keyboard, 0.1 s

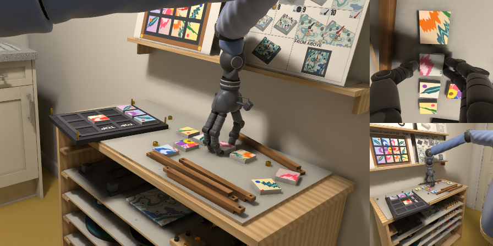R 152 461 1155, -1 100 0, -73 0 -69, 61, tips 0 -43 176, 15 41 178, -15 41 178. Base. Camera 493, 2 33 94, 100 -7 0

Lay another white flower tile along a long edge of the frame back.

> x4 thumb 0 5 0 index 0 -5 0 middle 0 -4 0
